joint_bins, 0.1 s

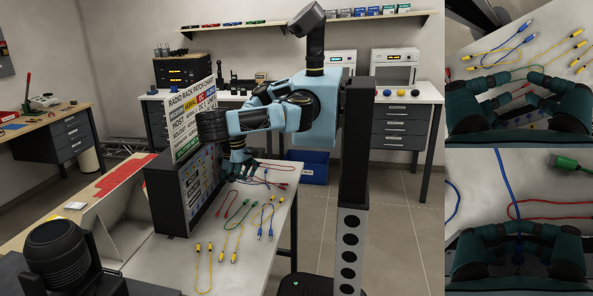R joints 74 19 -110 89 71 -65 -16, 427 -42 857, 5 0 -100, -6 100 0, 0, tips 19 -5 107, 19 5 106, -19 12 107, -19 -12 107. L joints 97 47 -115 132 -90 78 150, 283 150 990, -18 8 -98, 40 92 0, 20, tips 19 18 109, 19 -18 109, -19 -18 109, -19 18 109. Torso joints 803. Base. Camera -99 1231 1607, 37 -85 -38, -93 -36 -8

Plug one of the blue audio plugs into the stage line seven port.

128 128 128 127 128 128 127 0 128 128 128 128 128 128 128 128 128 128 128 128 128 128 128 128 128 128 128 46 128 128 128 128 128 128 128 128 128 128 128 128 128 128 128 128
